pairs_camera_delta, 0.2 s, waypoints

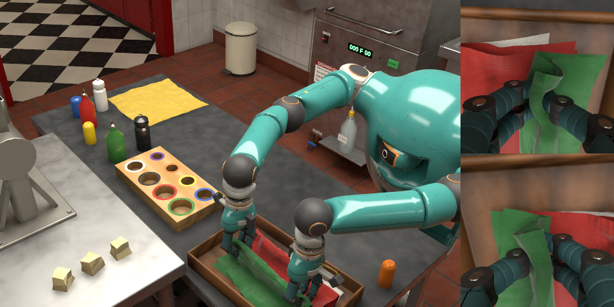R 17 229 1163, -1 82 57, 72 -39 57, 0, tips 0 -5 147, 12 5 147, -12 6 148. L 151 310 1048, -1 82 58, -73 39 -57, 0, tips 0 9 146, 12 -3 147, -12 -2 147. Base. Camera 902, 0 -82 -57

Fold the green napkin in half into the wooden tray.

R: position x=-1 y=+2 z=+1 rotation rx=+0.0 ry=-0.1 rz=+0.1 thumb thumb_x=+0 thumb_y=+19 thumb_z=-10 index index_x=+0 index_y=-15 index_z=-7 middle middle_x=+0 middle_y=-17 middle_z=-8 | L: position x=+0 y=+1 z=+0 rotation rx=-0.1 ry=-0.1 rz=+0.0 thumb thumb_x=+0 thumb_y=-19 thumb_z=-10 index index_x=+0 index_y=+15 index_z=-7 middle middle_x=+0 middle_y=+15 middle_z=-8 | base forward=+0 left=-1 turn_left=+0.0
